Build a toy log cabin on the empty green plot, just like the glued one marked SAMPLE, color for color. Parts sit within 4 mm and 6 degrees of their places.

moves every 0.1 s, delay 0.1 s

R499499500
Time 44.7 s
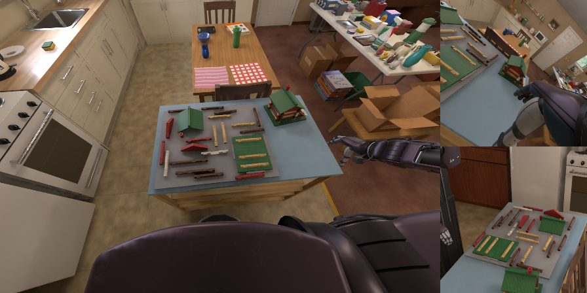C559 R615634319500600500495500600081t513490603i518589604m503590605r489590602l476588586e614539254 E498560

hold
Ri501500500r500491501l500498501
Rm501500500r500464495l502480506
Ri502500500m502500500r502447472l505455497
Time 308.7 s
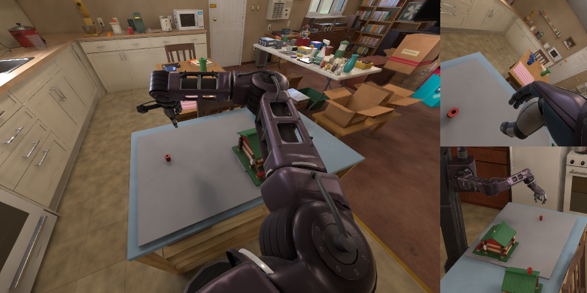C545 R452589367510599504462500593033t513517605i520562605m506563605r492534555l482533550e525545337 E458545

R482522487
R493509494500500502500
R500501498500500501500
hold
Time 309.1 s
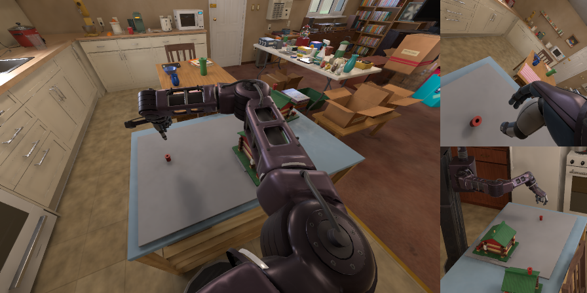C545 R444598361505600502462500593033t513517605i520562605m506563605r492534555l482533550e519550337 E458545

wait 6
R500499498
hold
hold
R500499498
hold
hold
hold
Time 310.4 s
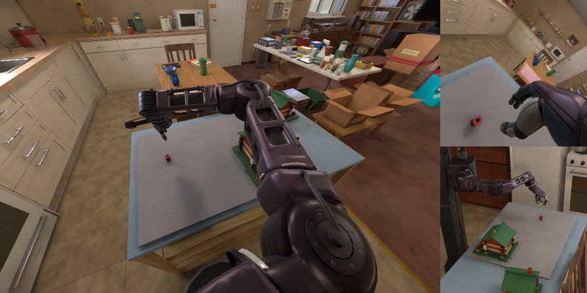C545 R444598361505600502462500593033t513517605i520562605m506563605r492534555l482533550e519550337 E458545

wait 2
R500498499e501514501
Re502515501
Re501508500
Re501501499
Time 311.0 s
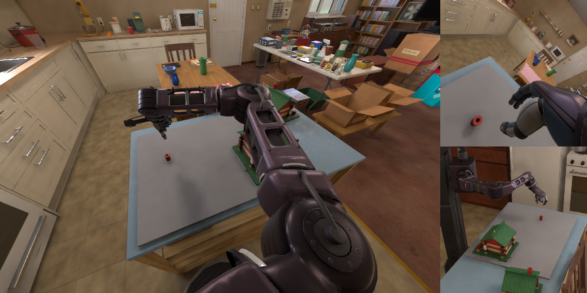C545 R444596361505600501462500593033t513517605i520562605m506563605r492534555l482533550e519551337 E458545

Re501501499
R500499498e501503499
Re501502498
Re500503497
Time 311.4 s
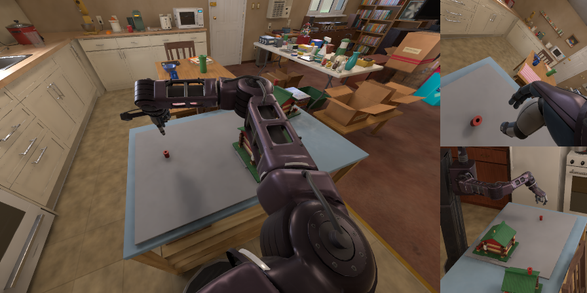C545 R444590361504600502462500593033t513517605i520562605m506563605r492534555l482533550e519546337 E458545

Re500504497
Re500505497
Re500504497
Re500504497
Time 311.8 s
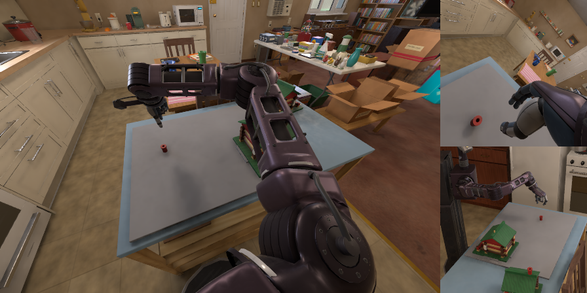C545 R444581361504600502462500593033t513517605i520562605m506563605r492534555l482533550e519539336 E458545

R500500499e488424463
Re492433470
hold
hold
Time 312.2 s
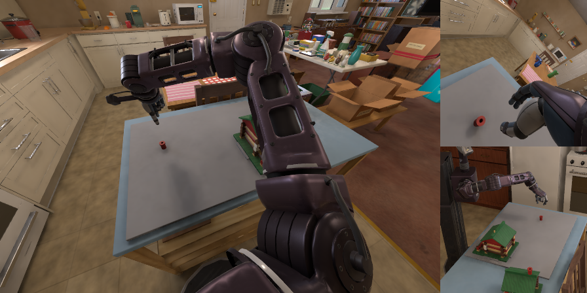C545 R443577361505600502462500592033t513517605i520562605m506563605r492534555l482533550e517523329 E458545

hold
hold
R499500498
hold
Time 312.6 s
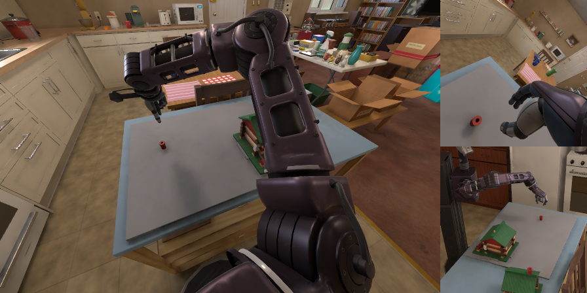C545 R444577361504600501462500593033t513517605i520562605m506563605r492534555l482533550e517519327 E458545

R497512496500500501500
R491533493499500503500
R489545493499500503500
R492546494499500502500
